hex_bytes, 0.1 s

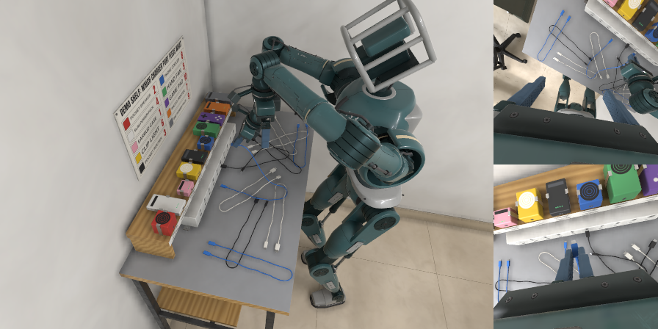R -49 848 969, -50 86 9, 19 1 98, 11. L 41 596 735, 0 100 0, -8 0 100, 110. Base. Camera 1060, -1 71 71, 100 1 0

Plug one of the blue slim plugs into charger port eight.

7DB8FD8487F7805816FF9800800800800800800000800800800
